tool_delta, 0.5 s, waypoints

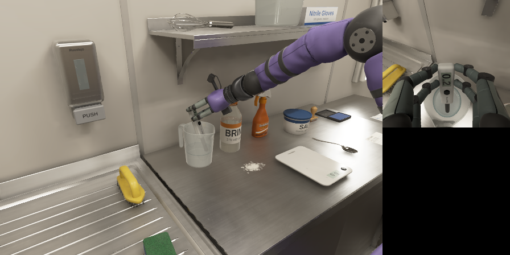R 7 322 843, -73 53 43, 51 0 86, 28, tips 18 -22 146, 18 22 146, -18 22 146, -18 -22 146. Camera 527, -1 41 91, 100 2 0

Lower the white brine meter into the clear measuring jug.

R466500536500489500486t500521491i500468486m500469486r500530486
